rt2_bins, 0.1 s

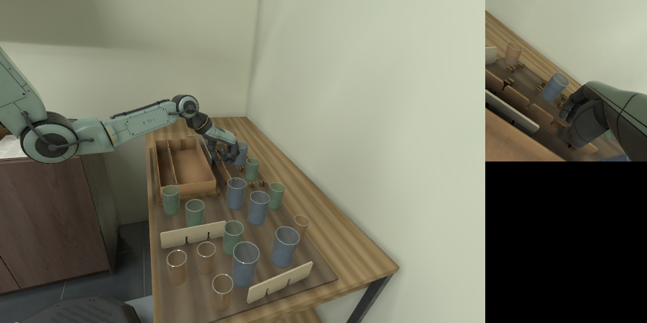R 575 -355 876, 5 -7 -100, 61 -78 8, 17, tips 19 38 148, 31 74 149, 9 74 149, -13 48 79. Base. Camera -159 -619 1331, 84 21 -50, 30 -95 10

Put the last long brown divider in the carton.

0 128 128 124 128 128 128 217 128 128 128 128 128 128 128 128 128 128 128 128 128 128 128
